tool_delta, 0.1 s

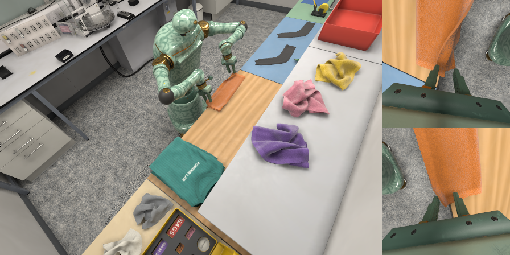R -5 1021 918, 27 94 -20, 76 -34 -56, 34. L 195 1018 1195, 27 94 -20, -76 33 56, 34. Base. Camera 1054, -10 82 56, 99 12 0

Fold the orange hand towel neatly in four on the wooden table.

R497491486509500500500 L499506488489499494500 B500500500
